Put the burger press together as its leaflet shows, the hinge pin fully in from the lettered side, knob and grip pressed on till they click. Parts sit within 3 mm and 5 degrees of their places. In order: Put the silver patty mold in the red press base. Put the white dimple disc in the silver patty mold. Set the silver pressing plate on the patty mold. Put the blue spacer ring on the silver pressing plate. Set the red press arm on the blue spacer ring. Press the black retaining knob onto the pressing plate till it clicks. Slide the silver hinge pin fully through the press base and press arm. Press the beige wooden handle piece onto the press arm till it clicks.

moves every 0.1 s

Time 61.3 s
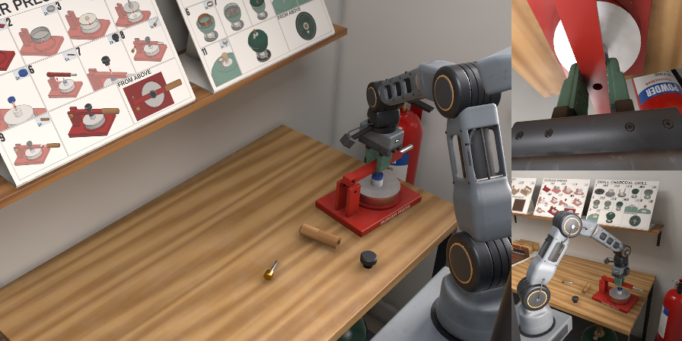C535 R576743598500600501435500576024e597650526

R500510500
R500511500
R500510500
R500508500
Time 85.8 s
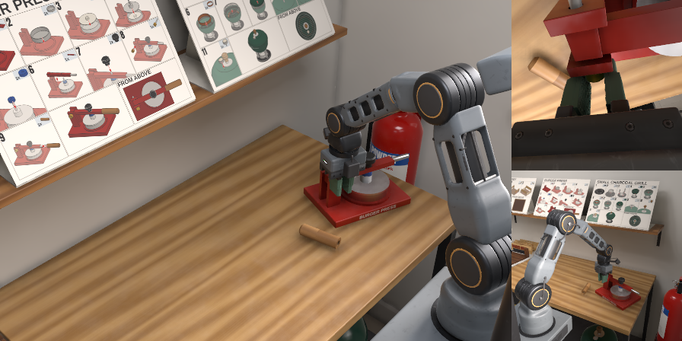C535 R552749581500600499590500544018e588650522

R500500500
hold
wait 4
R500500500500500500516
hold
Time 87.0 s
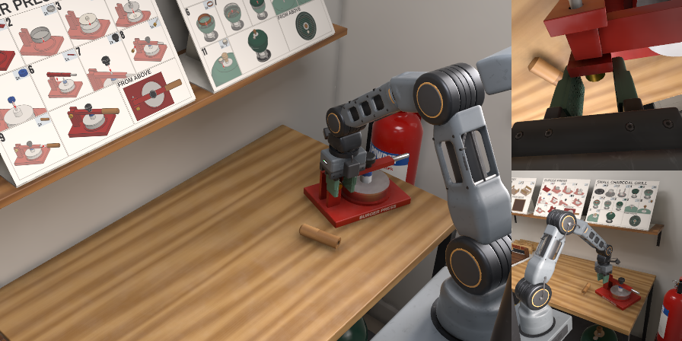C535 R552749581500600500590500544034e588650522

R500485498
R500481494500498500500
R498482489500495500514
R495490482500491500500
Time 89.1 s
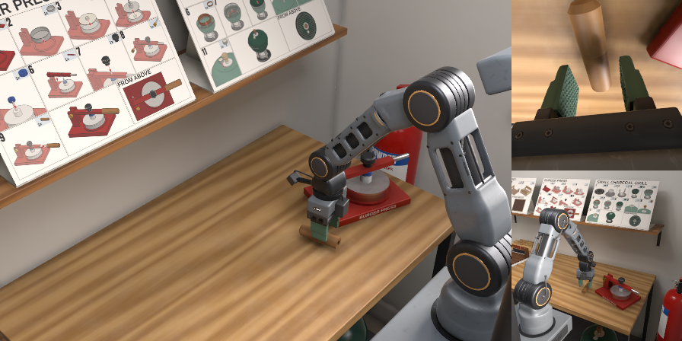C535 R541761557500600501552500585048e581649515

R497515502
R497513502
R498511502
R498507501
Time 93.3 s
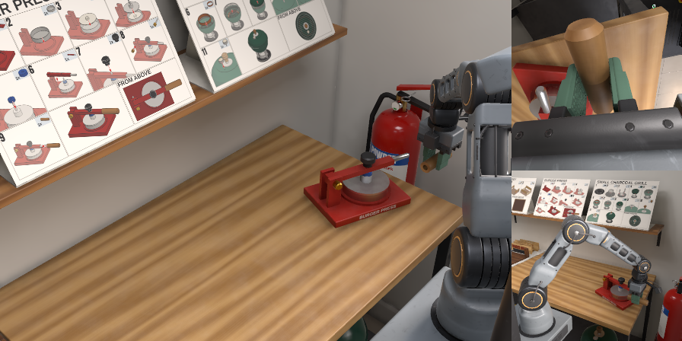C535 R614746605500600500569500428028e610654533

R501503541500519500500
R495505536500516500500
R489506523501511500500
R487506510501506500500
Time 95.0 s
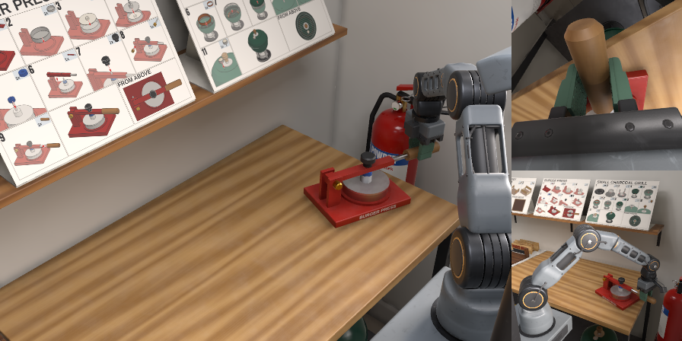C535 R607749621501600501544500410028e608662544

R495499497
R495500498
R495500498
R495500497
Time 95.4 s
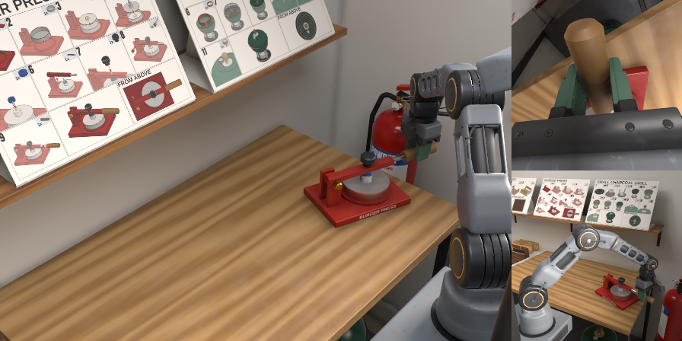C535 R606749620501600501544500410028e607662543

R495500497
R495500498
R494500498
R494500497
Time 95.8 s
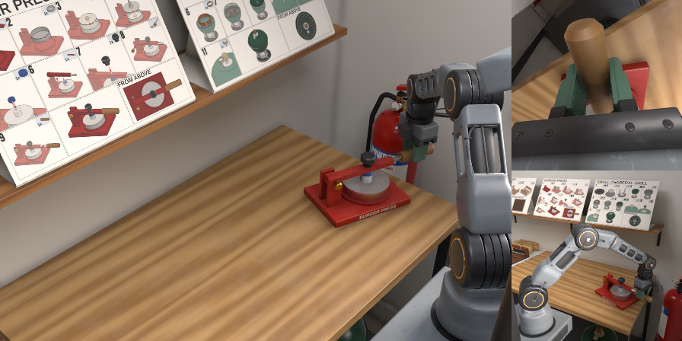C535 R603749619501600501544500410028e606661542

R495500497
R496500498
R495500498
R495500497
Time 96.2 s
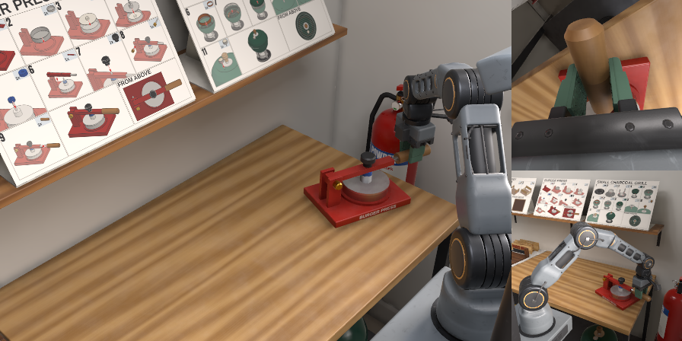C535 R601749617501600501544500410028e605661541

R495499497
R495500497
R494500498
R495500498
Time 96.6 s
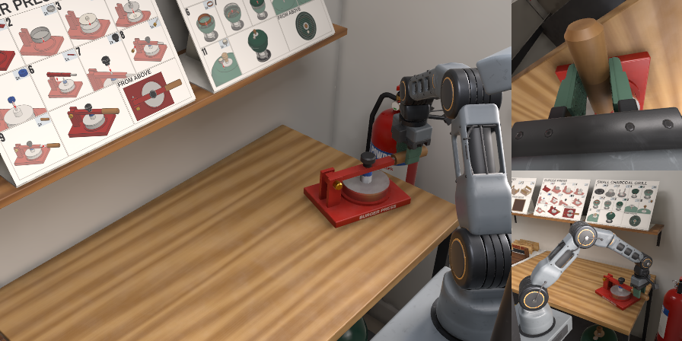C535 R599749616501600501544500410028e604660541

R495500498
R495500498
R496499498
hold
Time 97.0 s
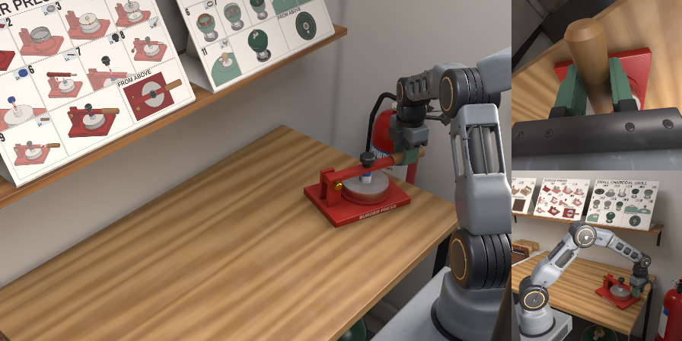C535 R597749615501600501544500410028e603659540

hold
hold
R500500500
R501501501
R502501501499500501500
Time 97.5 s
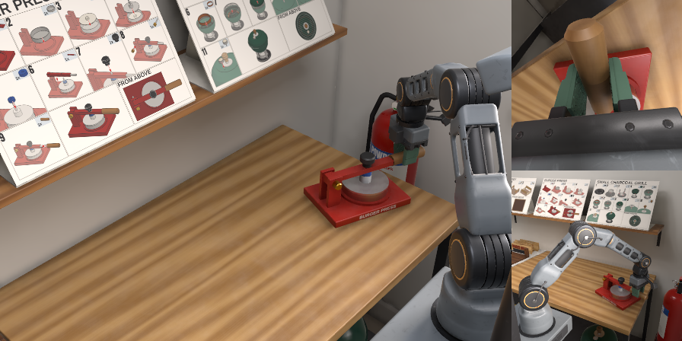C535 R597750615501600500544500410028e603660540

R502501502500500501500
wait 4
R501500500500500500516
hold
hold
hold
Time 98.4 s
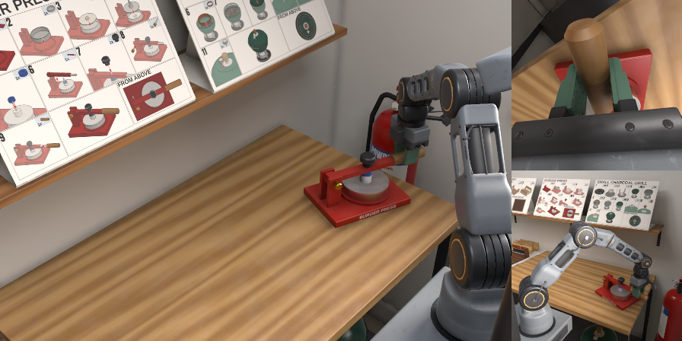C535 R597750616500600500545500410028e604660541

hold
hold
hold
hold
R500496500
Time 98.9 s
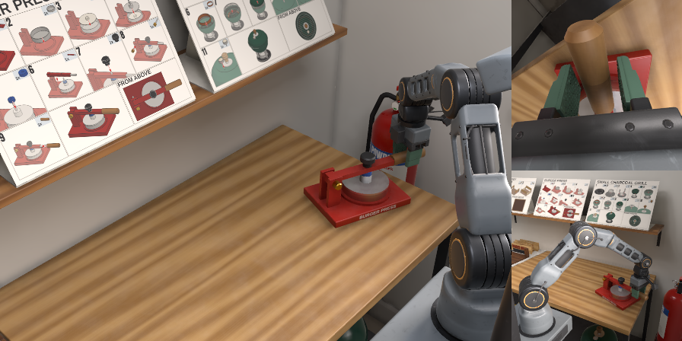C535 R598750616500600500544500410044e604660541

R500489500
R500480499
R500473499
R500472495500500500540
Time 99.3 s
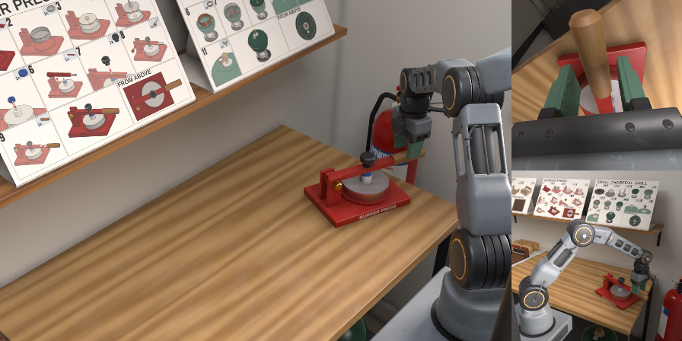C535 R598743616500600501544501410044e604657538

R501476488500500500540
R501480481499500500540
R502483478499500500540
R502485480500500500540
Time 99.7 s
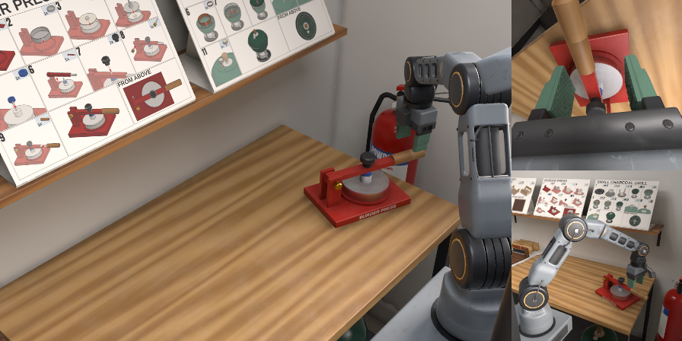C535 R598732609500600500545500410062e605651530

R501487486
R500491493
hold
hold
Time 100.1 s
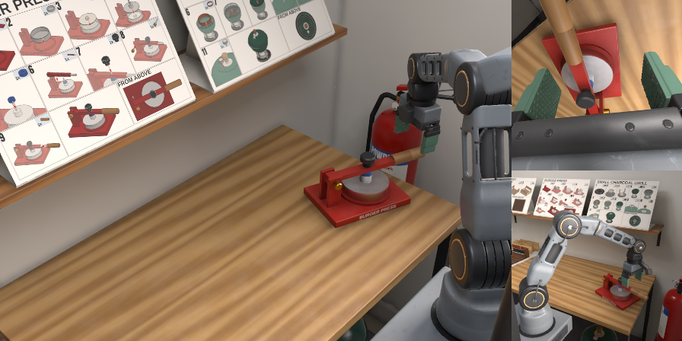C535 R598729605500600501545500410093e605649525

R500500500
hold
hold
hold
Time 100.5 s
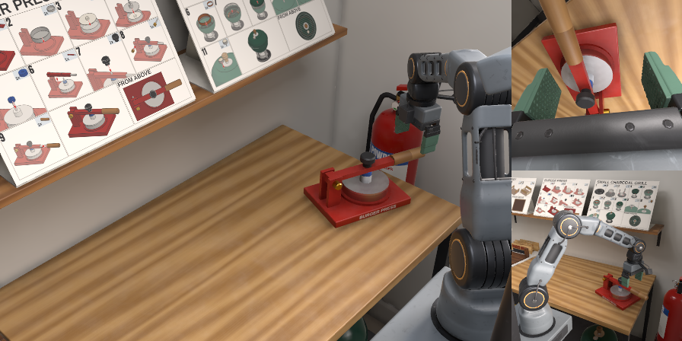C535 R598728605500600500545500410093e605649525

hold
hold
hold
hold
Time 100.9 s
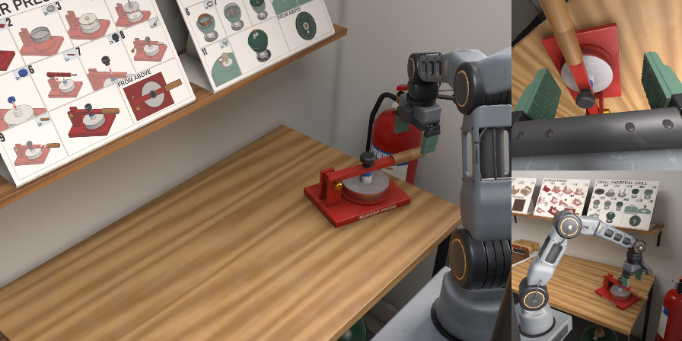C535 R598729605500600500545500410093e605649525

done
